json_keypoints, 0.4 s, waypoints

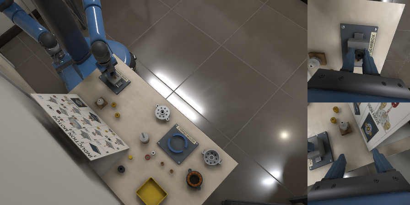R 396 -250 892, 65 -17 -74, -25 -97 0, 70. L 507 -95 863, 1 0 -100, 16 99 0, 23. Base. Camera 1220 -384 2146, -31 22 -92, 74 67 -9
{"right": {"points": [318.8, -229.2, 981.7, 407.8, -206.0, 892.3, 385.1, -293.1, 892.5]}, "left": {"points": [505.6, -95.6, 983.4, 510.3, -74.0, 863.5, 503.5, -116.9, 863.3]}, "base": [0.0, 0.0, 0.000]}

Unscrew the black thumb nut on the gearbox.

{"right": {"points": [317.8, -228.9, 982.1, 406.9, -205.7, 892.9, 384.1, -292.8, 893.0]}, "left": {"points": [504.5, -94.1, 985.2, 492.9, -82.8, 865.0, 517.7, -106.9, 865.3]}, "base": [-0.2, 0.1, 0.000]}
